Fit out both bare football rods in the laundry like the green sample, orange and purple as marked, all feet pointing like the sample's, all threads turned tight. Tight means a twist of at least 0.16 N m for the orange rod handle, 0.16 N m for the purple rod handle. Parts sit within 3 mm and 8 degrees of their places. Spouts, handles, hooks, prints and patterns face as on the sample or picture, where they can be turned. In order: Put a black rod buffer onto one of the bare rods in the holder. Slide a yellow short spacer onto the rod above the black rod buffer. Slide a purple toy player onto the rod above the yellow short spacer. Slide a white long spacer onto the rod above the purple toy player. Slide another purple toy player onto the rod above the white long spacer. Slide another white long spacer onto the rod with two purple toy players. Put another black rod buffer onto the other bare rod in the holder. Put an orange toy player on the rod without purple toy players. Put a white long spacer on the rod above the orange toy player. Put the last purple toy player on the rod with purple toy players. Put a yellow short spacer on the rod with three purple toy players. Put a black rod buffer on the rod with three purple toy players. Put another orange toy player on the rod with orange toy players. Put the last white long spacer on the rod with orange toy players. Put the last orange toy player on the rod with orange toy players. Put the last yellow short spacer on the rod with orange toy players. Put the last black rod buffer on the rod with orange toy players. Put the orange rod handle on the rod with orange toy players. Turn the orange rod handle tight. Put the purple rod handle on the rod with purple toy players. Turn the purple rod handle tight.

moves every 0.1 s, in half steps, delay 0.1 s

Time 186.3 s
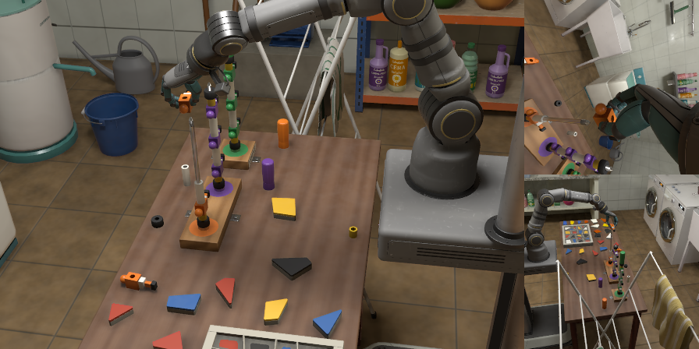C535 R453673565506591540401500513017t513525604i519554605m506554605e554616549

hold
hold
hold
hold
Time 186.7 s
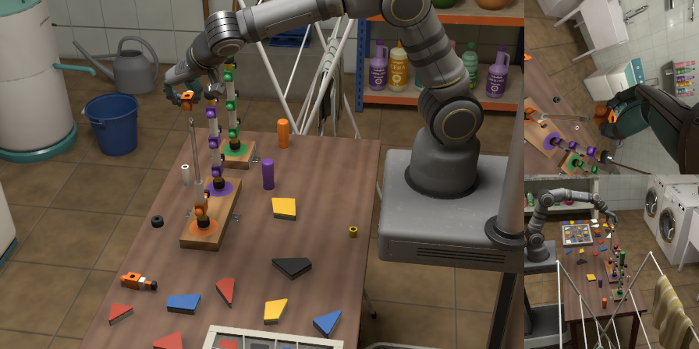C535 R454673566508591540402500519017t512525604i521553605m505554605e554616548

R501516504502500499500
R502530506
R502538506502500499500t502516495i498492498
R501532504
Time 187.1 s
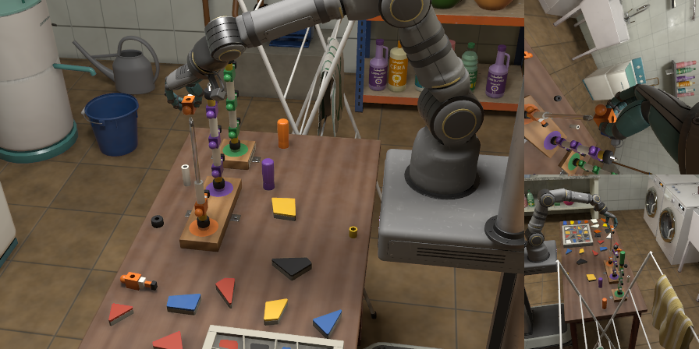C535 R454677566508591541402500519017t512525604i521553605m505554605e553616548

R503528501
R500528500502500499500
R500542500506500500500
R500560500512500498500
